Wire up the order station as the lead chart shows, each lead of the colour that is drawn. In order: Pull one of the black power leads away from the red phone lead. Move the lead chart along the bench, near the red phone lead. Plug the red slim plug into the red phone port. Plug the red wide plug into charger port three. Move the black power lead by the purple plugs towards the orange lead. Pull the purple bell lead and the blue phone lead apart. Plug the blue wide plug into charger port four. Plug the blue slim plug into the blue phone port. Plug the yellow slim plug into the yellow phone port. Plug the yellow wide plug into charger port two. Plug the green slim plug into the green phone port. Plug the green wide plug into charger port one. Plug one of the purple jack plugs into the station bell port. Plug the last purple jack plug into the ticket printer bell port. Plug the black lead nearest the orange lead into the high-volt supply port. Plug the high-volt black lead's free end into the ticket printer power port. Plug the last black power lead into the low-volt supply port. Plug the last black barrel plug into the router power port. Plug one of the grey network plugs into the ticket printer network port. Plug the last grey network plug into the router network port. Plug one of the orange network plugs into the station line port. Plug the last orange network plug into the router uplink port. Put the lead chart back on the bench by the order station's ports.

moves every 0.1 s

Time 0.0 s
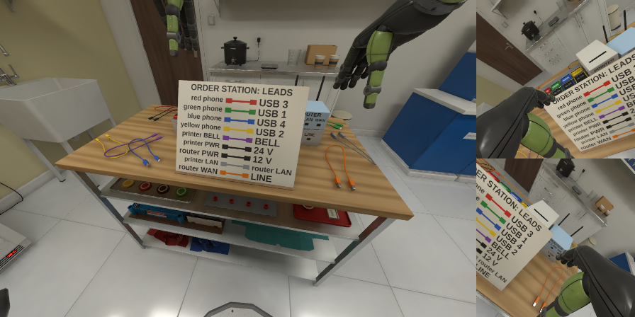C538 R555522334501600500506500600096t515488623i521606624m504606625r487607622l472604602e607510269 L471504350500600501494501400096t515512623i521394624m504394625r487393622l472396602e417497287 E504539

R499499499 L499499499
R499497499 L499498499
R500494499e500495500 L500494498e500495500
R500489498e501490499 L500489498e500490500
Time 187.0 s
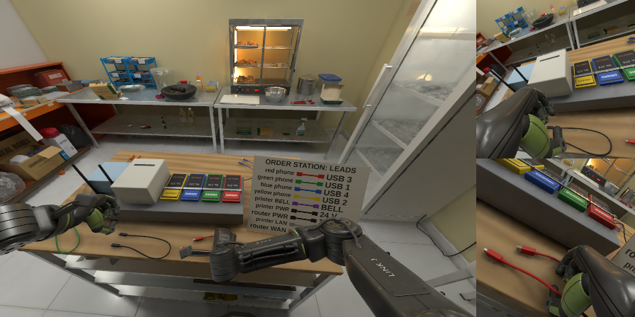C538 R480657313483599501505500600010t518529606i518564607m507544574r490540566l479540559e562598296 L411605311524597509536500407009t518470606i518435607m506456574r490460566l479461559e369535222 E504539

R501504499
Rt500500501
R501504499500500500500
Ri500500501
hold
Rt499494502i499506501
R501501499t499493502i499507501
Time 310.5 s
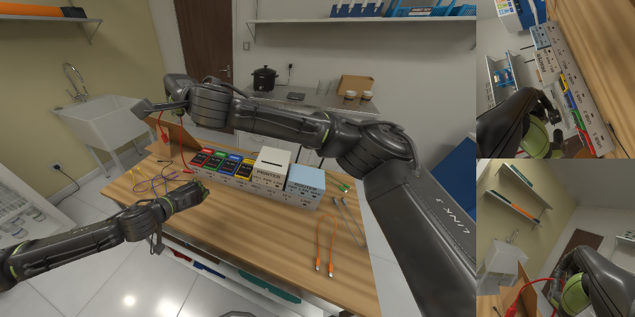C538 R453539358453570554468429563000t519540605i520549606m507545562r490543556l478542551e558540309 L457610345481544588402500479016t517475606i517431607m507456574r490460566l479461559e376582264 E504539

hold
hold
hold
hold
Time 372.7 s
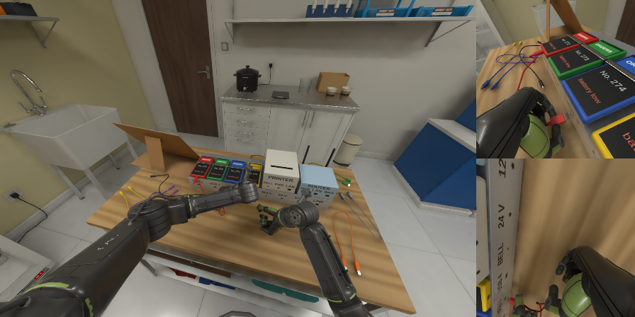C538 R517641340424534556531594485009t518529606i518564607m506543574r490540566l478539560e567629250 L489648366515590541597494477003t517466606i518442608m507455563r490457556l478458551e440594305 E504539

L500499502
L500498501
L500498501
L500499501
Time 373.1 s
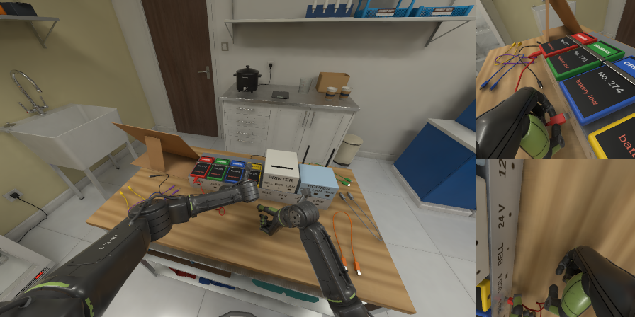C538 R517641340424534556531594485009t518529606i518564607m506543574r490540566l478539560e567629250 L490648367515590541597494477003t517466606i518442608m507455563r490457556l478458551e441594305 E504539

L500499501
hold
L498499500
L499500500
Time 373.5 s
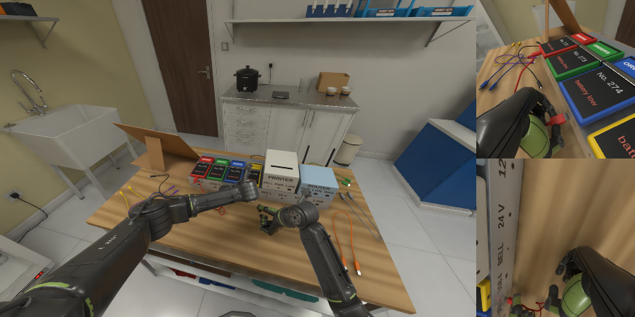C538 R517641340424534556531594485009t518529606i518564607m506543574r490540566l478539560e567629250 L489648368515590541597494477002t516466606i518442608m507455563r490457556l478458551e441594305 E504539

L501500500
L502498500e503496503
L501497500
L499497501
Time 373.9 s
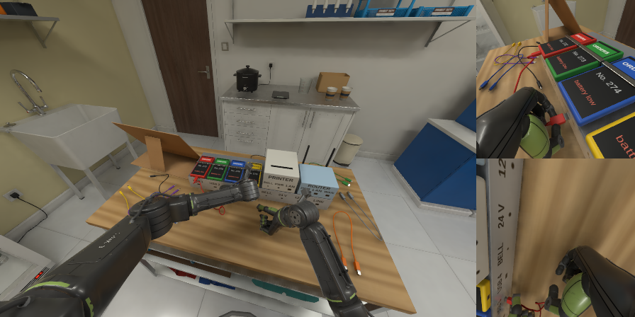C538 R517640340424534556531594485009t518529606i518564607m506543574r490540566l478539560e567629250 L490647368515590541597494477002t516466606i518442608m507455563r490457556l478458551e442592306 E504539

L498498501
L499498502
hold
hold
hold
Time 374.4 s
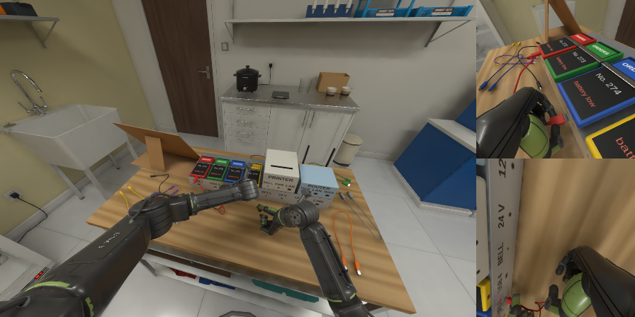C538 R517640340424534556531594485009t518529606i518564607m506543574r490540566l478539560e567629251 L490647368515590541597494477002t516466606i518442608m507455563r490457556l478458551e441592306 E504539

L500499502500498499500
L500498503500497499500
L501498503501496498500
L502498504501496498500
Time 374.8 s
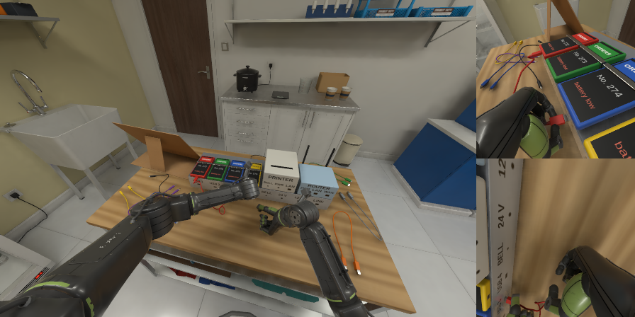C538 R517640340424534556531594485009t518529606i518564607m506543574r490540566l478539560e567629251 L490647369515590541598492481002t515466606i518441608m507455563r490457556l478458551e443592306 E504539

L503498504501497498500
L502499504501498499500
L501499505500498499500
L501499506
